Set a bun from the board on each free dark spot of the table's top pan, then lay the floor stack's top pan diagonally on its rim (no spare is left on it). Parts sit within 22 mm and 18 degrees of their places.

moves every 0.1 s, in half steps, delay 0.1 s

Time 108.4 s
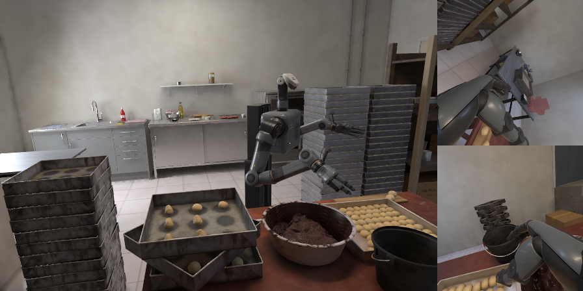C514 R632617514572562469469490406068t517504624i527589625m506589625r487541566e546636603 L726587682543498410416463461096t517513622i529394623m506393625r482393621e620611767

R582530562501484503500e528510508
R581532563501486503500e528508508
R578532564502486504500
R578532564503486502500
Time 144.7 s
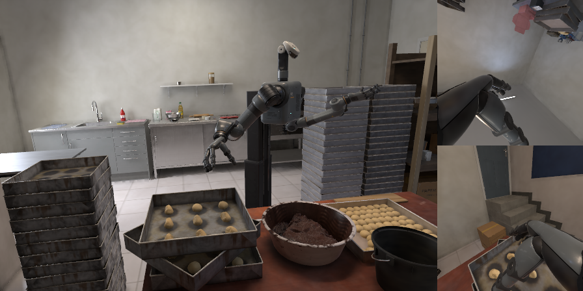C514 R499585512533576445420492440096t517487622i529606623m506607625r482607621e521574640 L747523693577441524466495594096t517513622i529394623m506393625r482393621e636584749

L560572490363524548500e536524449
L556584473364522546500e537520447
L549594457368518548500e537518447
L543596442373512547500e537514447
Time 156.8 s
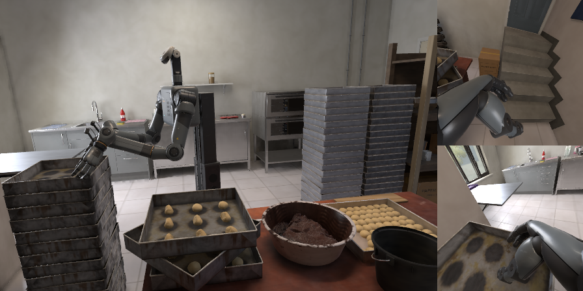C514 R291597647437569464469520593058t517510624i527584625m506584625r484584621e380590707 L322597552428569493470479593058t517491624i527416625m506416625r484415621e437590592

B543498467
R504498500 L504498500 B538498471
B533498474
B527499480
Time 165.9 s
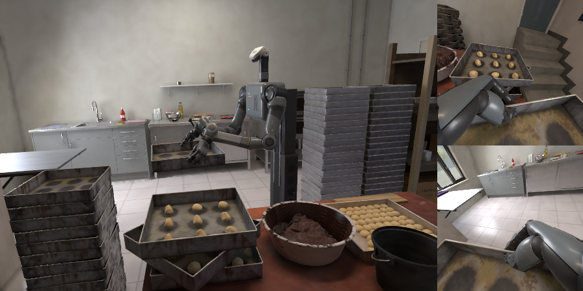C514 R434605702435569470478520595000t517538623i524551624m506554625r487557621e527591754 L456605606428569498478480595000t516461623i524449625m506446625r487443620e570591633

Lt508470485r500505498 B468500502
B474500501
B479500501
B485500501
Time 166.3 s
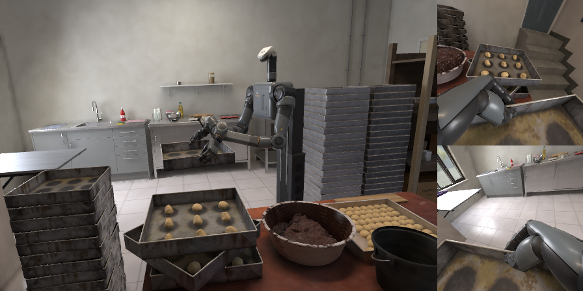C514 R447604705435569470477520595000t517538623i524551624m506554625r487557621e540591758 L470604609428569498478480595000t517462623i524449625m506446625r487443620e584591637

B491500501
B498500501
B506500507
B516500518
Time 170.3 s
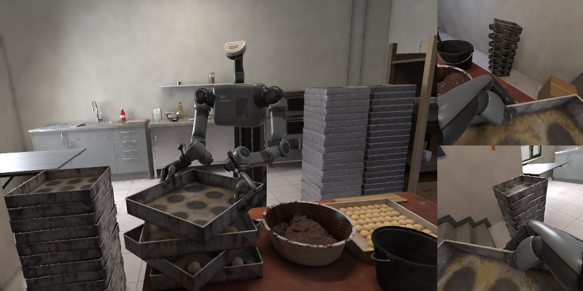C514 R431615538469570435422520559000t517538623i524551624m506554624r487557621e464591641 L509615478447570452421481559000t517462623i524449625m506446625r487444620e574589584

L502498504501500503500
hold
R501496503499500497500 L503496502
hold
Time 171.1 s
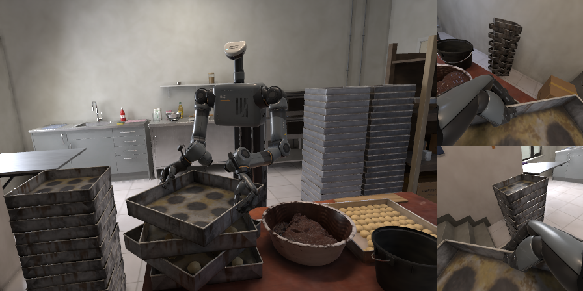C514 R431616538470570435422520559000t517538623i524551624m506554624r487557621e464591641 L510616478446569452422480559000t517462623i524449625m506446625r487444620e574589584

R498502499 L497502498
R500504500 L500504500
R501504503 L502504504
R502504504 L502504504e507498497
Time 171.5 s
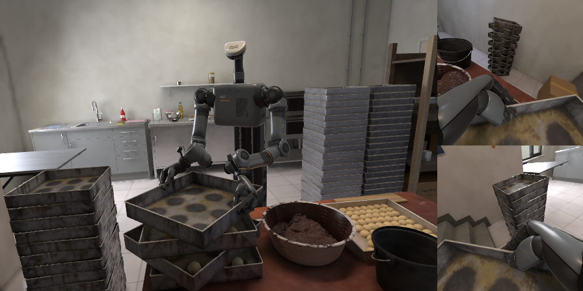C514 R430617537469570435422520559000t517538623i524551624m506554624r487557621e464591641 L509617477446570452422480559000t517462623i524449625m506446625r487444620e573589583

R502506504 L502506504
R502508504 L502506504t507469485i499517492m500512493
R501496503i499485493r500495498 L501496503
hold
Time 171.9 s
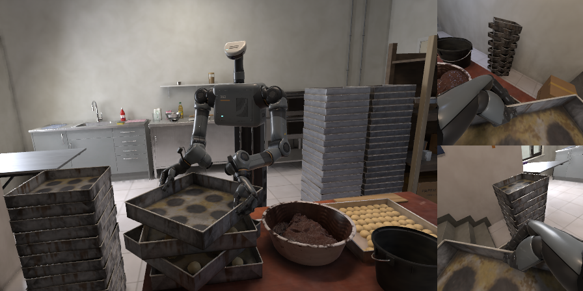C514 R430618537469569435421520558000t517538623i524550624m506554624r487556621e464591641 L509618478446569452422480559000t517462623i524449625m506446625r487444620e574589583

hold
L502496501
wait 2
R501498503t506525489i499489495m500491495r500496499 L502498501t505476490i499513494m500509495r500504498
Rt502509497i500496498m500497498r500499500 Lt502492497i500504498m500503498r500501499
Rt500499500i500501500m500501500r500501500 Lt500501500i500499500m500499500r500499500
Rt500499500i500501500m500501500r500501500 L501498503t500501500i500499500m500499500r500499500
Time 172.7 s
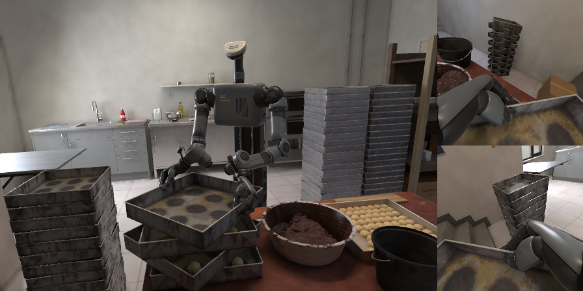C514 R430618537469570435422520559000t517537623i524551624m506554624r487557622e464591641 L509618477446569452422480559000t516463623i524449625m506446625r487443620e574589583

R502498501500500500500t500499500i500502500m500502500r500502500 Lt500501500i500498500m500498500r500498500
R502500501t500499500i500502500m500502500r500503500 Lt501501500i500498500m500498500r500497500
Rt501495500i501508500m500505500r500505500 Lt501505500i501491501m500495500r499494500
Rt500490500i501513500m500510500r499508499 Lt501510500i501486501m500490500r499490501
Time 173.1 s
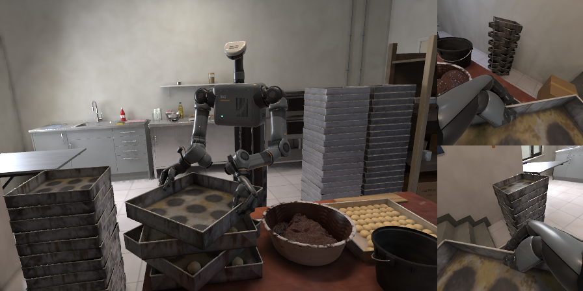C514 R430618537469569435422520559004t517535624i524554624m506557624r486560622e464591641 L509618478446569452422480559004t516465624i524446625m506443625r486440620e574589583

Rt500486500i502516500m500513500r499512499 Lt500514500i502483500m500487500r499489501
Ri501513500m500512500 Lt500511500i501488499m500487500r499489500
Ri501508500m500508500r499507500 Li501493499m500492500
Lr500498500
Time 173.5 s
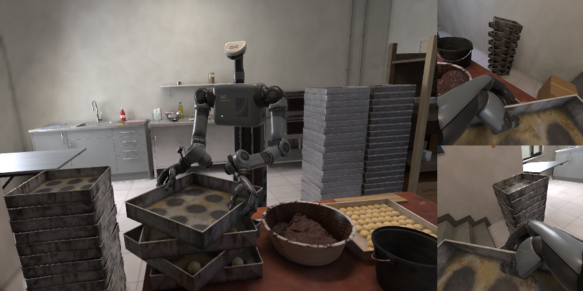C514 R430618537469570435422520559034t517521624i526571624m506571624r485572621e464591641 L509618478446569452422480559034t517479624i526428625m506428625r485427621e574589583

hold
hold
R502496501 L502496501
R504476505 L504476505
R505452510 L506452509
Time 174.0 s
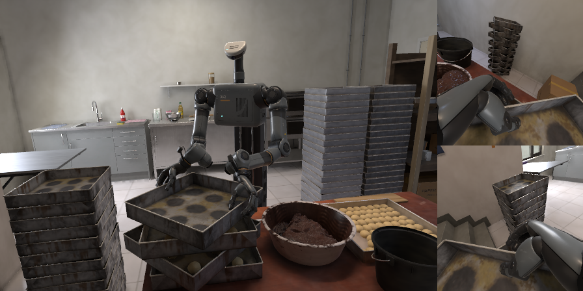C514 R430617537469570435422520559037t517520624i526573624m506574624r485574621e464591641 L509617478446569452422480559037t517480624i526427625m506426625r485426621e574589583

R512430519499500502500 L512430519497500501500
R522420530496500502500 L520420529496500502500
R536428545492500505500e507510527 L533428546494500506500e537512527
R545444558490502505500e508514545 L543444559493500507500
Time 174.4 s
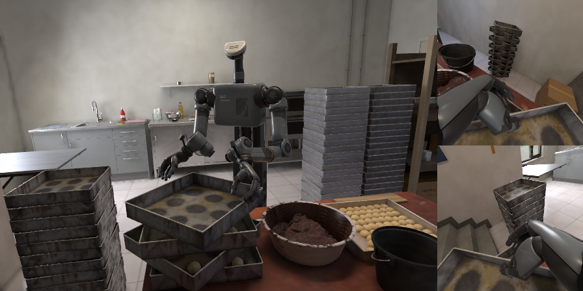C514 R434602542469568433421521558037t517520624i526573624m506574624r485574621e465592643 L513602483445567451422479559037t517480624i526427625m506426625r485427621e576590585

R545460560488502504500e511514551 L545462560492500509500
R541474556490500505500 L542472554490500508500
R532484543491500506500 L531482545493502507500
R522488530493500503500 L521488531494502506500
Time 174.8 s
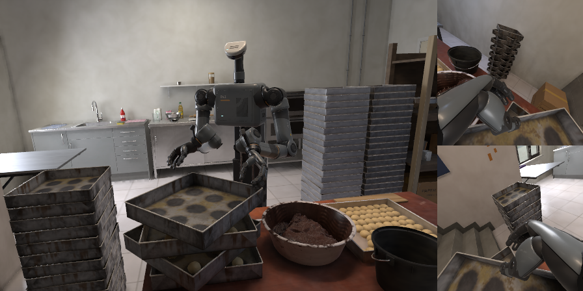C514 R442595553467562429421522557037t517520624i526573624m506574624r485574621e467594653 L521595494441561447423478560037t517480624i526427625m506426625r485427621e586593596

R512494514 L511496516
hold
R500502500
hold
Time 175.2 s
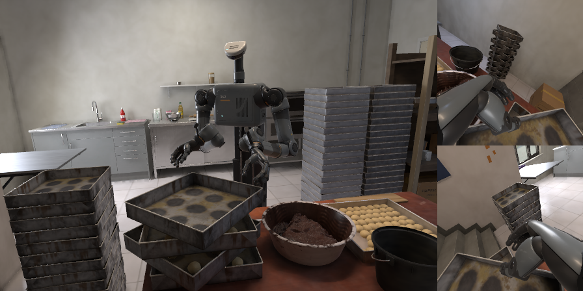C514 R445593557466559427420523556037t517520624i526573624m506574624r485574621e469595657 L524593498440558446424478561037t517480624i526427625m506426625r485427621e590593601

hold
R500500500499500502500 L500498500
hold
hold
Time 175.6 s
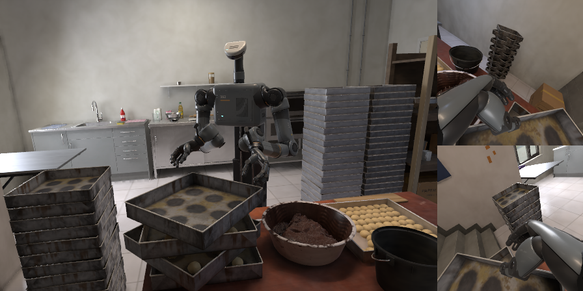C514 R445593557466559427420523556037t517520624i526573624m506574624r485574621e469595657 L524593498439558446424478561037t517480624i526427625m506426625r485427621e590593601

hold
hold
hold
hold
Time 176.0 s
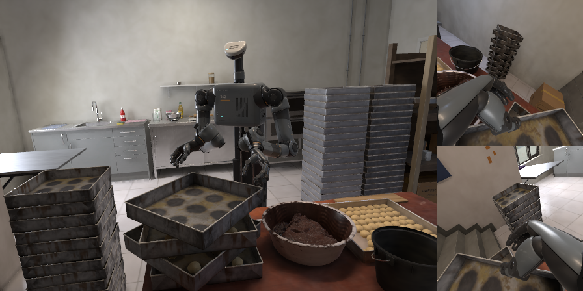C514 R445593557465559427420523556037t517520624i526573624m506574624r485574621e469595657 L524593498439559446424478561037t517480624i526427625m506426625r485427621e590593601

hold
hold
hold
hold
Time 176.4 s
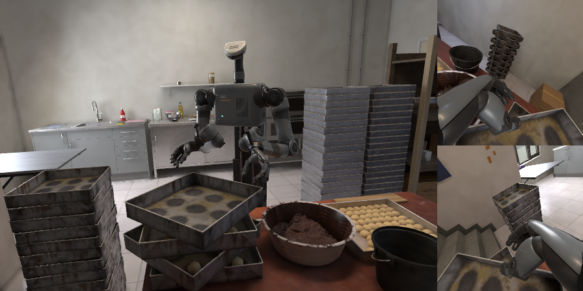C514 R445593557465559427420523556037t517520624i526573624m506574624r485574621e469595657 L524593498439558446424478561037t517480624i526427625m506426625r485427621e590593601

done
